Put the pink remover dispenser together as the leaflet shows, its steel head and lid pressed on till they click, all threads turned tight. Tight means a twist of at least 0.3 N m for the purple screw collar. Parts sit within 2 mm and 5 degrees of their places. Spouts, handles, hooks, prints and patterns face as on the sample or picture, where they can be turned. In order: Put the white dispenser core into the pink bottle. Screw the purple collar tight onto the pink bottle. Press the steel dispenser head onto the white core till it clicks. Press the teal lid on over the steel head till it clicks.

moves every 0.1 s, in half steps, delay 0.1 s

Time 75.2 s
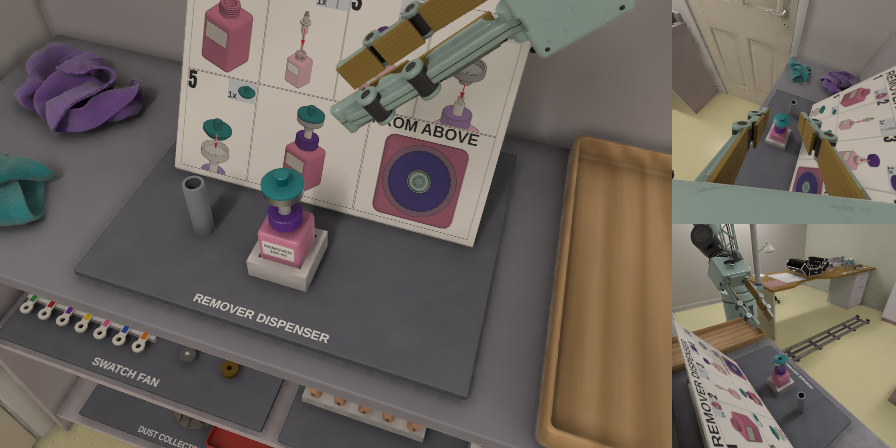C550 R506588369425566506507499600060e622442309

hold
hold
hold
hold
hold
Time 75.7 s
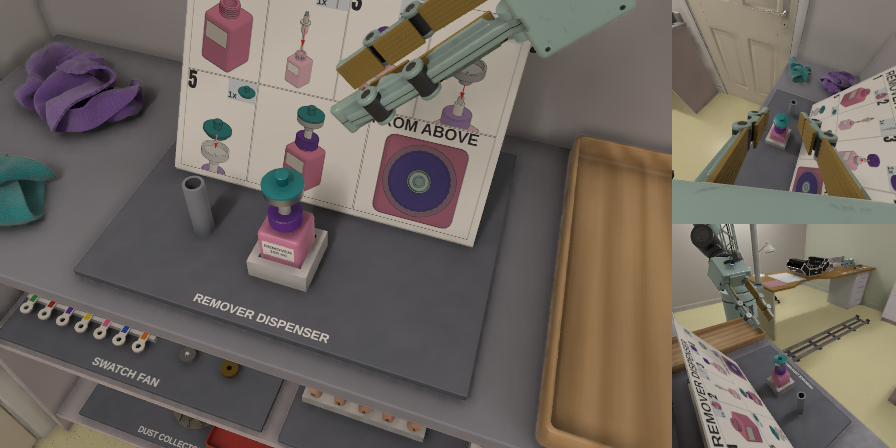C550 R506588369425566506507499600060e622442309

done
